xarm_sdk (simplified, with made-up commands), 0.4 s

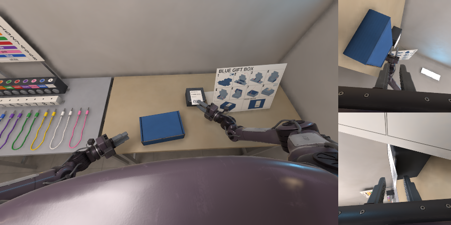R 550 -258 78, 80 57 -17, -13 -10 -99, 36. L 362 180 155, 50 -84 -21, 35 -3 93, 20. Base. Camera 121 -7 774, 49 -6 -87, -13 -99 0
right.set_servo_cartesian([550.3, -257.6, 77.9, -99.6, -0.1, -54.5])
right.set_gripper_position(278)
left.set_servo_cartesian([362.4, 180.3, 154.5, 102.8, 16.5, 34.6])
left.set_gripper_position(155)
base.move(0.0, 0.0, 0.0)

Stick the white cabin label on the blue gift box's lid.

right.set_servo_cartesian([550.5, -258.6, 78.5, -99.6, -0.2, -54.6])
right.set_gripper_position(0)
left.set_servo_cartesian([361.5, 179.9, 154.8, 102.8, 16.5, 34.6])
base.move(0.0, 0.1, 0.0)
